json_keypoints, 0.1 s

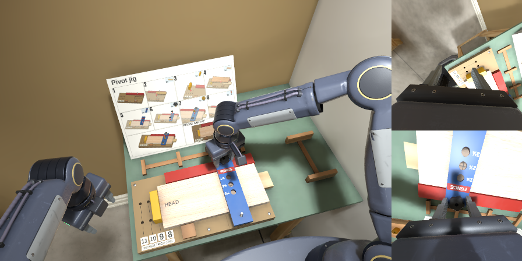R 450 29 940, 0 -1 -100, -26 97 -1, 44. L 330 393 1040, 0 0 -100, 81 -59 0, 73. Base. Camera 81 177 1673, 57 -10 -82, -23 -97 -4
{"right": {"points": [449.8, 29.5, 1059.9, 458.3, -2.0, 940.0, 441.8, 59.8, 939.7]}, "left": {"points": [329.7, 393.7, 1160.0, 367.3, 366.2, 1040.1, 292.1, 420.4, 1039.9]}, "base": [0.0, 0.0, 0.000]}

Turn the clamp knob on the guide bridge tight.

{"right": {"points": [449.4, 29.0, 1059.8, 453.1, 16.6, 939.9, 445.9, 39.5, 939.7]}, "left": {"points": [329.6, 393.7, 1160.1, 367.1, 366.2, 1040.1, 292.0, 420.5, 1040.0]}}
